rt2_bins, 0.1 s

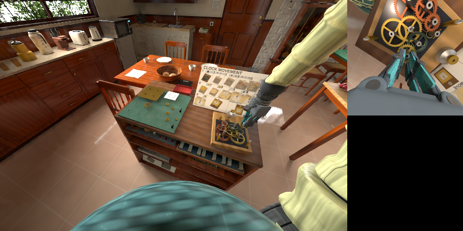R 506 -468 116, -1 1 -100, 99 -11 -1, 12. Base. Camera 131 -10 606, 70 -8 -71, -11 -99 0

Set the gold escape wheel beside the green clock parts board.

0 128 128 139 128 128 132 236 128 128 128
